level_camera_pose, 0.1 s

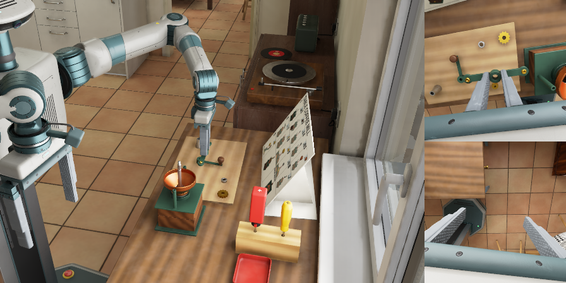R -307 619 695, 0 100 0, -36 0 -93, 128. L -17 913 1378, -1 100 0, -20 0 -98, 25. Base. Camera 1080, 0 54 84, 100 -1 0
R423655424500600500464500407128 L496728594499600500480500402025 B500500500

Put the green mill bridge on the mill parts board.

L497745598500600500480500402014
